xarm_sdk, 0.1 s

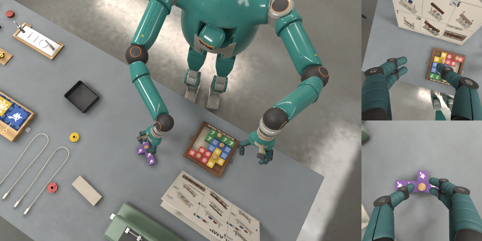R 668 -205 86, 31 -37 -88, -77 -64 -1, 30, tips 0 -24 146, 12 23 146, -12 24 147. L 642 240 277, 38 0 -92, -11 -99 -4, 59, tips 0 39 145, 12 -38 146, -12 -38 146. Base. Camera 846 4 1283, -27 -6 -96, -23 97 0
right.set_servo_cartesian([667.7, -204.6, 86.5, -179.4, -28.7, -50.8])
right.set_gripper_position(202)
right.move_thumb(0.0, -23.9, 145.6)
right.move_index(11.5, 22.9, 146.4)
right.move_middle(-11.5, 23.5, 147.1)
left.set_servo_cartesian([641.8, 239.5, 277.2, -177.2, -22.3, -7.2])
left.set_gripper_position(401)
left.move_thumb(0.0, 38.8, 145.2)
left.move_index(11.5, -37.6, 146.4)
left.move_middle(-11.5, -37.8, 146.5)
base.move(0.0, 0.0, 0.0)

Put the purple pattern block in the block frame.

right.set_servo_cartesian([667.7, -204.6, 74.5, -179.4, -28.7, -50.8])
right.set_gripper_position(218)
right.move_thumb(0.0, -25.9, 145.6)
right.move_index(11.5, 24.9, 146.4)
right.move_middle(-11.5, 25.5, 147.1)
left.set_servo_cartesian([641.8, 239.2, 277.2, -177.2, -22.2, -7.2])
left.set_gripper_position(403)
left.move_thumb(0.0, 39.1, 145.3)
left.move_index(11.5, -37.9, 146.4)
left.move_middle(-11.5, -38.1, 146.5)
base.move(0.0, -0.1, 0.0)
